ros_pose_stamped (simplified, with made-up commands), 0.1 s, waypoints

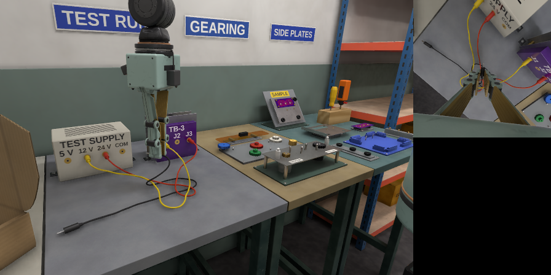R 630 -482 111, 2 0 -100, -78 -63 -1, 11. Base. Camera 841 133 355, -48 -82 -31, -86 50 1
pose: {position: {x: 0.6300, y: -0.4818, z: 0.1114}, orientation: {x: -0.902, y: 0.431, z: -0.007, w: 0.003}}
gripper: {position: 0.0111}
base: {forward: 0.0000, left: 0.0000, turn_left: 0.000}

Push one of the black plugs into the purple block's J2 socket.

pose: {position: {x: 0.5805, y: -0.4993, z: 0.1116}, orientation: {x: -0.836, y: 0.548, z: 0.002, w: -0.001}}
gripper: {position: 0.0000}
base: {forward: 0.0000, left: -0.0001, turn_left: -0.001}
